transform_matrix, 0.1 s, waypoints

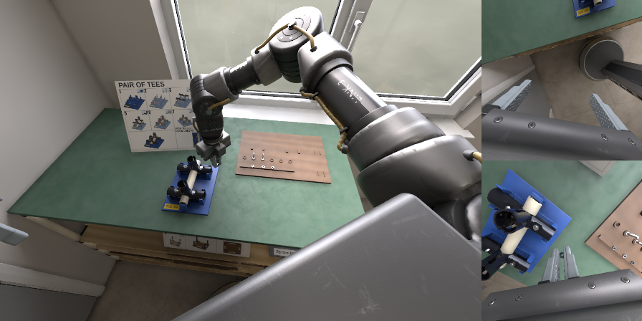R 556 -138 105, 0 0 -100, 31 -95 0, 9. L 421 291 334, 0 0 -100, -87 -50 0, 110. Base. Camera 120 -31 656, 57 -27 -77, -43 -90 0
right matrix: 0.950 0.312 -0.001 0.556 0.312 -0.950 -0.002 -0.138 -0.002 0.002 -1.000 0.105; gripper: 0.009
left matrix: 0.499 -0.866 0.003 0.421 -0.866 -0.499 -0.003 0.291 0.004 -0.001 -1.000 0.334; gripper: 0.110
base: 0.000 0.000 0.000

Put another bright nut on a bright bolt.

right matrix: 0.753 0.658 0.000 0.550 0.658 -0.753 -0.002 -0.080 -0.002 0.002 -1.000 0.125; gripper: 0.007
left matrix: 0.494 -0.869 0.005 0.421 -0.869 -0.494 0.002 0.290 0.001 -0.006 -1.000 0.333
